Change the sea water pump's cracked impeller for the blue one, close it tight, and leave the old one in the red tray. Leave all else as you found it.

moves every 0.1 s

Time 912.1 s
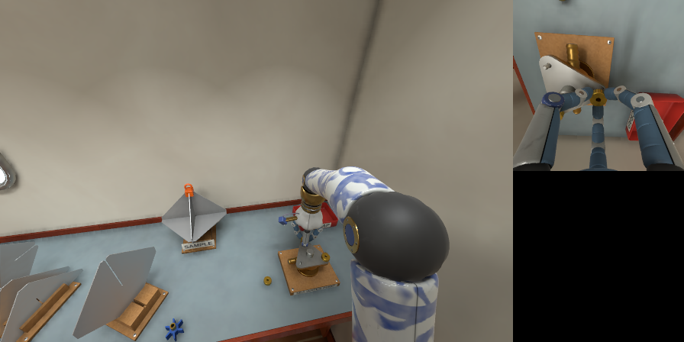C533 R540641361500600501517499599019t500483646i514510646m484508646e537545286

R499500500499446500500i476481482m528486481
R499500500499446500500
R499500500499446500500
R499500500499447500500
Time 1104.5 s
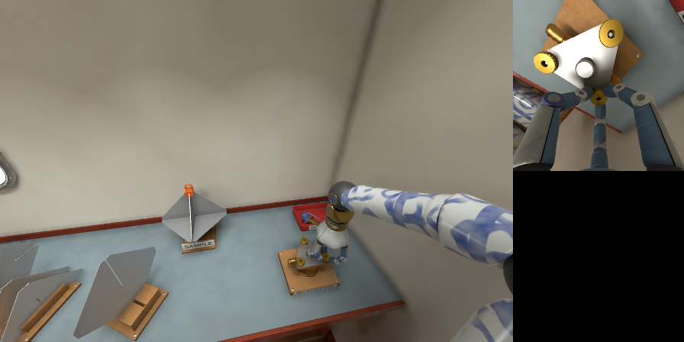C533 R555641345500600500597500524020t500482646i518505646m487512645e577548273

R500500501501548500500t500510496i484497493m510489494
R501499501501530500500t500512495i481500492m509485493
R501499500500510500500t500513494i479502492m510480491
R501499499500502500500t500515493i478503491m512477489
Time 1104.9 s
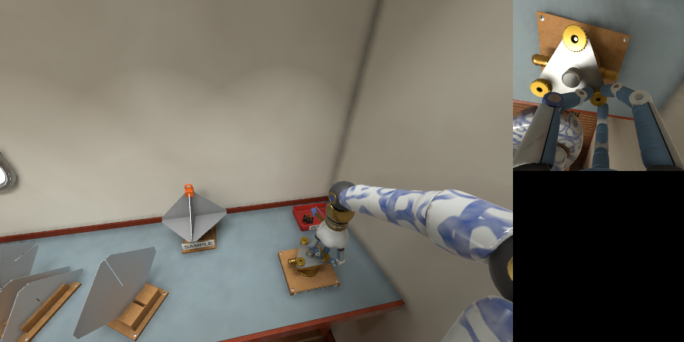C533 R554641345500600500599500488020t500483646i516502644m489515645e570545272

Rm511477489
Rt500511494i484500493m511484491
R500499499500499500500t500504498i494501498m503494498
R500499499500498500500t500499500i500501500m499500500
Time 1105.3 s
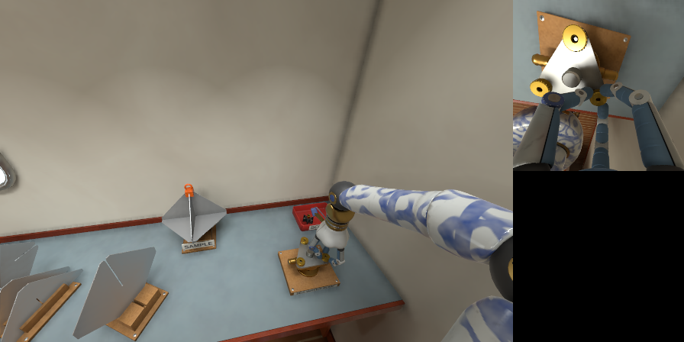C533 R554641345500600500599500489021t500482646i517502645m489516645e570545272

R500499499500498500500t500499500i501501500m498500500
R500498499t500498500i501502500m498500500
R500490499500501500500t500498500i501502500m498501500
R501478500500502500500t500495500i503505500m494502500
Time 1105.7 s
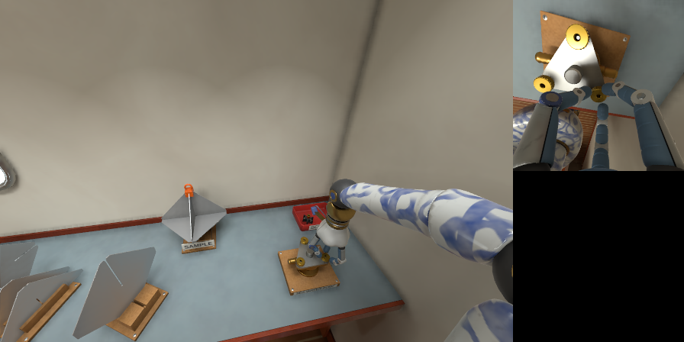C533 R554638345500600500599500489026t500479646i519503645m486517646e570545271

R501465500500502500500t500489500i509510501m488502501
R500456499t500485500i513513501m483503501
R499452491t500482500i515514501m482505501
R498455482t500483500i515512501m483506500e467488473
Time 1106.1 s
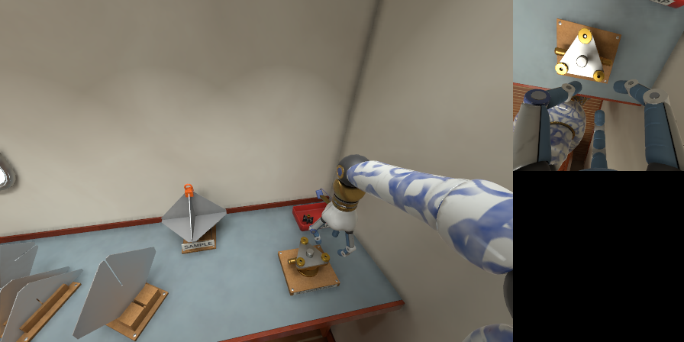C533 R554619342500600501599500488061t500461646i533518646m468520647e562541264

R496471476m488505500e479493473
R496488474e507500476
R497494473e522503476
R496494473i501501500e524505476
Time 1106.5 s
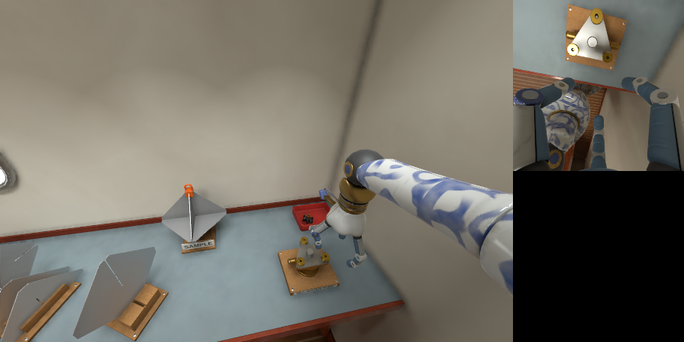C533 R552612331500600501599500488079t500453646i541523647m459524647e562540252

R495496472m499500500e524507477
R496499475e520508480
R498500485e511505489
hold
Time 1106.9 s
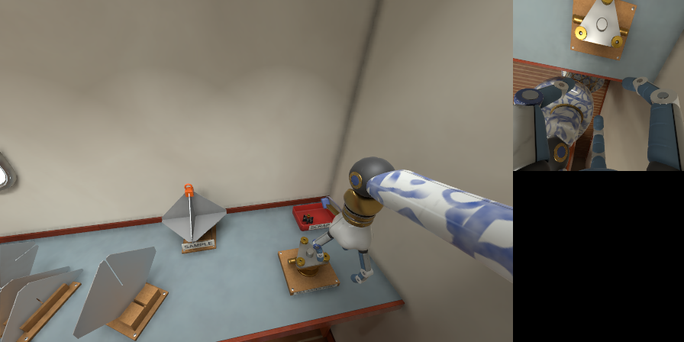C533 R551612323500600501599500488080t500452646i541524647m459524647e570542244

R500500500
hold
hold
hold
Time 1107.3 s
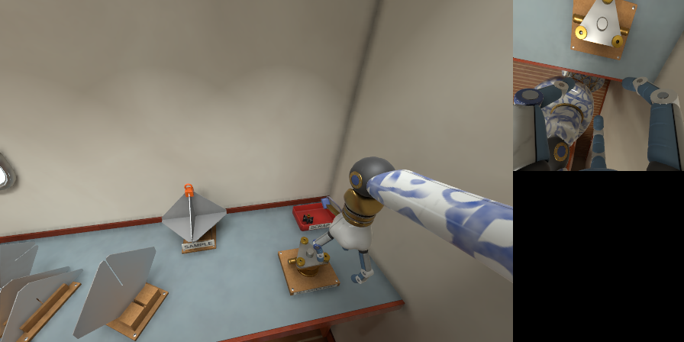C533 R551612323500600500599500488080t500452646i541524647m459524647e570542244

hold
hold
hold
hold
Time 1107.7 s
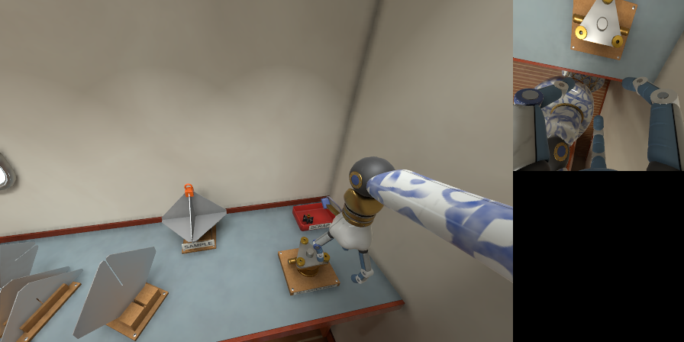C533 R551612323500600500599500488080t500452646i541524647m459524647e570542244

done
